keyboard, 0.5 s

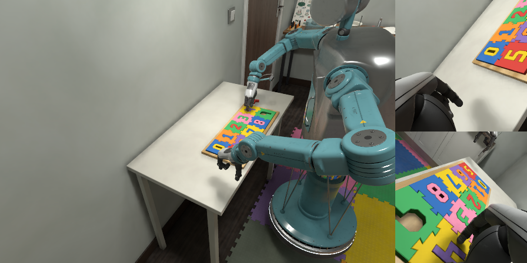R 240 732 1156, -1 100 -1, -54 -2 -84, 21, tips 15 22 124, 15 72 125, 6 43 72. L 68 659 613, -1 100 0, 68 0 -73, 42, tips 15 -8 124, 15 -86 126, 6 -44 74. Base. Camera 766, -4 61 79, 100 7 0

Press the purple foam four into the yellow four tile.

R> a2 r1 s3 z4 thumb 0 -2 0 index 0 1 0 L> x1
